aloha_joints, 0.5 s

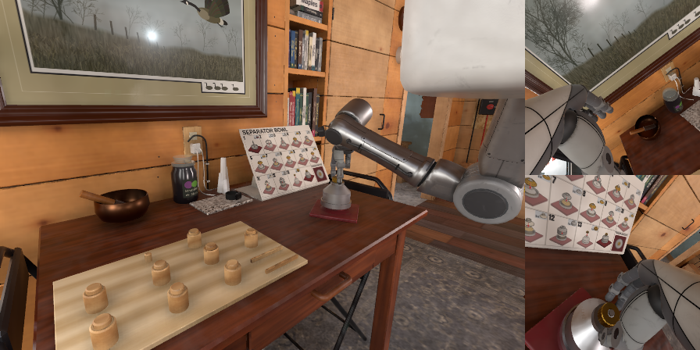R joints 4 17 -7 114 -13 -95 55, 524 -399 123, 0 0 -100, 68 -73 0, 38, tips 14 24 134, 27 80 136, 5 75 134, -11 45 64. L joints 81 56 -39 113 70 -105 64, 647 192 603, 0 0 -100, -100 0 0, 104, tips 9 10 133, 25 -112 135, 7 -113 135, -11 -113 131. Torso joints 817. Camera 25 315 351, 76 -60 -25, -62 -79 0
[1.418, 0.983, -0.681, 1.968, 1.225, -1.837, 1.122, 1.00, 0.009, 0.010, 0.133, 0.025, -0.112, 0.135, 0.007, -0.113, 0.135, -0.011, -0.113, 0.131, 0.073, 0.305, -0.126, 1.988, -0.229, -1.651, 0.953, 0.36, 0.014, 0.024, 0.134, 0.027, 0.080, 0.136, 0.005, 0.075, 0.134, -0.011, 0.045, 0.064, 0.817]

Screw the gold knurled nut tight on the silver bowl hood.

[1.418, 0.985, -0.680, 1.971, 1.226, -1.838, 1.124, 1.00, 0.009, 0.010, 0.133, 0.025, -0.112, 0.135, 0.007, -0.113, 0.135, -0.011, -0.113, 0.131, 0.071, 0.305, -0.128, 1.992, -0.229, -1.651, 0.952, 0.37, 0.015, 0.023, 0.135, 0.026, 0.078, 0.136, 0.007, 0.078, 0.135, -0.011, 0.043, 0.071, 0.817]
